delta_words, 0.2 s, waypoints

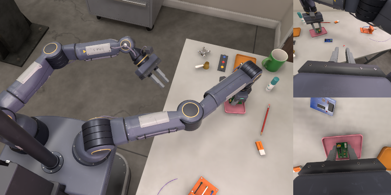R 397 1027 563, -1 100 -1, 8 1 100, 34. L 61 891 572, 69 48 -54, -61 -2 -79, 23. Camera 1055, -1 87 49, 100 1 0

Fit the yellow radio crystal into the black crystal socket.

R down 8 tipaway 0 close 34 L right 0
